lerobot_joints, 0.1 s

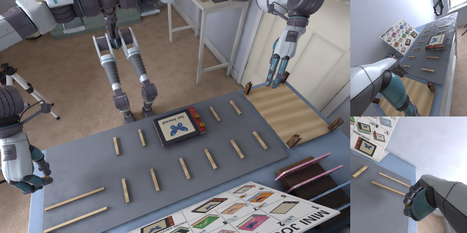R joints 110 69 -71 111 56 -76 58, 769 -400 880, 0 0 -100, 96 -27 0, 7, tips 21 43 153, 34 69 155, 9 71 155. L joints 104 76 -55 93 103 -71 -29, 732 490 942, -1 0 -100, -72 69 0, 119, tips 22 14 152, 30 -130 154, 6 -130 154. Torso joints 291. Base. Camera 1129 -100 1449, -56 23 -80, 41 91 -3
{"right_j1.pos": 110.2, "right_j2.pos": 69.0, "right_j3.pos": -70.8, "right_j4.pos": 110.5, "right_j5.pos": 55.6, "right_j6.pos": -76.2, "right_j7.pos": 58.4, "right_grip.pos": 6, "right_thumb_x.pos": 21.0, "right_thumb_y.pos": 42.6, "right_thumb_z.pos": 153.5, "right_index_x.pos": 33.7, "right_index_y.pos": 68.8, "right_index_z.pos": 154.7, "right_middle_x.pos": 9.2, "right_middle_y.pos": 70.6, "right_middle_z.pos": 154.6, "left_j1.pos": 104.0, "left_j2.pos": 75.5, "left_j3.pos": -55.5, "left_j4.pos": 93.4, "left_j5.pos": 102.9, "left_j6.pos": -71.3, "left_j7.pos": -28.9, "left_grip.pos": 100, "left_thumb_x.pos": 21.5, "left_thumb_y.pos": 13.6, "left_thumb_z.pos": 151.9, "left_index_x.pos": 29.9, "left_index_y.pos": -129.6, "left_index_z.pos": 153.6, "left_middle_x.pos": 5.8, "left_middle_y.pos": -130.1, "left_middle_z.pos": 154.5, "t1.pos": 291.1, "forward.pos": 0.0, "left.pos": 0.0, "turn_left.pos": 0.0}

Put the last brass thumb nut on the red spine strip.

{"right_j1.pos": 112.0, "right_j2.pos": 66.4, "right_j3.pos": -72.1, "right_j4.pos": 113.3, "right_j5.pos": 56.1, "right_j6.pos": -77.0, "right_j7.pos": 58.4, "right_grip.pos": 0, "right_thumb_x.pos": 22.0, "right_thumb_y.pos": 50.4, "right_thumb_z.pos": 151.3, "right_index_x.pos": 32.8, "right_index_y.pos": 64.9, "right_index_z.pos": 153.4, "right_middle_x.pos": 8.6, "right_middle_y.pos": 67.3, "right_middle_z.pos": 152.9, "left_j1.pos": 104.1, "left_j2.pos": 75.5, "left_j3.pos": -55.4, "left_j4.pos": 93.4, "left_j5.pos": 103.0, "left_j6.pos": -71.4, "left_j7.pos": -28.9, "left_grip.pos": 100, "left_thumb_x.pos": 21.5, "left_thumb_y.pos": 13.6, "left_thumb_z.pos": 151.9, "left_index_x.pos": 29.9, "left_index_y.pos": -129.6, "left_index_z.pos": 153.6, "left_middle_x.pos": 5.8, "left_middle_y.pos": -130.1, "left_middle_z.pos": 154.5, "t1.pos": 289.6, "forward.pos": 0.0, "left.pos": 0.0, "turn_left.pos": 0.0}
